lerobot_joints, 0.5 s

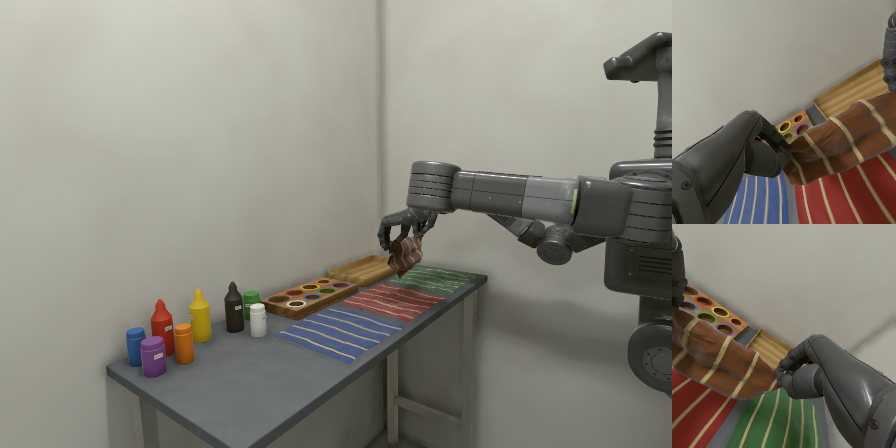R joints 54 15 -25 84 25 -74 18, 660 -130 189, 27 14 -95, 95 15 29, 0, tips 15 48 122, 21 56 126, 4 54 124, -12 49 122, -28 52 109. L joints 99 23 -102 89 43 -67 91, 631 62 190, 30 -5 -95, -95 -15 -29, 0, tips 16 -46 121, 16 -59 126, 4 -54 123, -13 -51 122, -28 -53 110. Torso joints 324. Base. Camera -100 1028 448, 70 -70 -16, -71 -70 -3
{"right_j1.pos": 54.3, "right_j2.pos": 14.6, "right_j3.pos": -25.3, "right_j4.pos": 84.2, "right_j5.pos": 24.5, "right_j6.pos": -73.6, "right_j7.pos": 18.5, "right_grip.pos": 0, "right_thumb_x.pos": 15.3, "right_thumb_y.pos": 47.9, "right_thumb_z.pos": 121.6, "right_index_x.pos": 21.4, "right_index_y.pos": 55.8, "right_index_z.pos": 126.1, "right_middle_x.pos": 3.7, "right_middle_y.pos": 53.6, "right_middle_z.pos": 124.1, "right_ring_x.pos": -12.3, "right_ring_y.pos": 49.3, "right_ring_z.pos": 121.9, "right_little_x.pos": -27.9, "right_little_y.pos": 51.7, "right_little_z.pos": 109.3, "left_j1.pos": 98.8, "left_j2.pos": 23.0, "left_j3.pos": -102.4, "left_j4.pos": 88.8, "left_j5.pos": 42.7, "left_j6.pos": -67.0, "left_j7.pos": 91.1, "left_grip.pos": 0, "left_thumb_x.pos": 15.9, "left_thumb_y.pos": -45.8, "left_thumb_z.pos": 121.4, "left_index_x.pos": 16.2, "left_index_y.pos": -59.0, "left_index_z.pos": 125.8, "left_middle_x.pos": 3.9, "left_middle_y.pos": -53.8, "left_middle_z.pos": 123.1, "left_ring_x.pos": -12.8, "left_ring_y.pos": -50.8, "left_ring_z.pos": 121.9, "left_little_x.pos": -27.6, "left_little_y.pos": -52.8, "left_little_z.pos": 109.6, "t1.pos": 324.3, "forward.pos": 0.0, "left.pos": 0.0, "turn_left.pos": 0.0}

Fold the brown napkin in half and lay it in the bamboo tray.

{"right_j1.pos": 45.4, "right_j2.pos": 12.1, "right_j3.pos": -30.1, "right_j4.pos": 88.7, "right_j5.pos": 14.0, "right_j6.pos": -67.6, "right_j7.pos": 26.7, "right_grip.pos": 0, "right_thumb_x.pos": 19.2, "right_thumb_y.pos": 71.8, "right_thumb_z.pos": 108.4, "right_index_x.pos": 19.9, "right_index_y.pos": 36.0, "right_index_z.pos": 117.4, "right_middle_x.pos": 4.4, "right_middle_y.pos": 47.4, "right_middle_z.pos": 121.3, "right_ring_x.pos": -12.3, "right_ring_y.pos": 48.9, "right_ring_z.pos": 121.9, "right_little_x.pos": -27.9, "right_little_y.pos": 50.7, "right_little_z.pos": 109.3, "left_j1.pos": 93.0, "left_j2.pos": 31.0, "left_j3.pos": -106.5, "left_j4.pos": 95.9, "left_j5.pos": 30.3, "left_j6.pos": -61.9, "left_j7.pos": 97.0, "left_grip.pos": 0, "left_thumb_x.pos": 18.9, "left_thumb_y.pos": -69.2, "left_thumb_z.pos": 108.5, "left_index_x.pos": 19.7, "left_index_y.pos": -38.2, "left_index_z.pos": 117.7, "left_middle_x.pos": 4.5, "left_middle_y.pos": -48.6, "left_middle_z.pos": 120.6, "left_ring_x.pos": -12.8, "left_ring_y.pos": -51.5, "left_ring_z.pos": 121.9, "left_little_x.pos": -27.5, "left_little_y.pos": -52.8, "left_little_z.pos": 109.6, "t1.pos": 323.2, "forward.pos": 0.1, "left.pos": 0.0, "turn_left.pos": 0.0}
